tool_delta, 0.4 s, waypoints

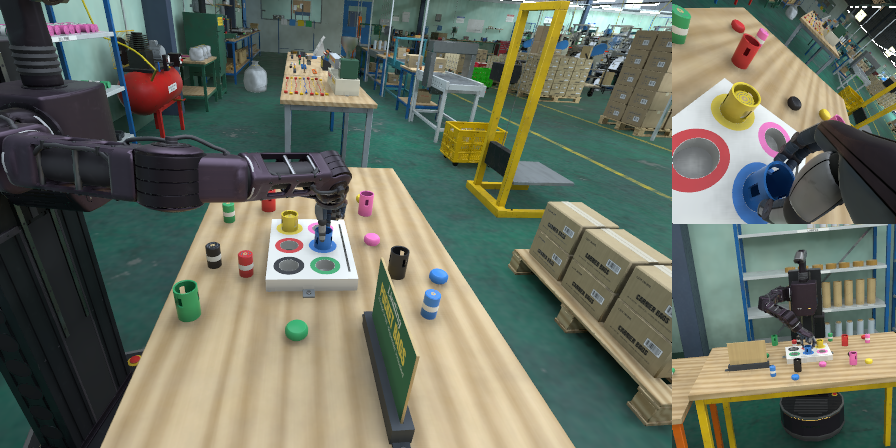R 0 415 717, 0 100 0, 7 0 100, 35, tips 13 14 105, 21 61 105, 6 62 105, -9 36 47, -18 35 42. Base. Camera 1343, 3 48 88, 100 -7 0

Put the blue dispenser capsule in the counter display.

R504505476500500500523t499490500i500514500m500512500r500498505l500498504
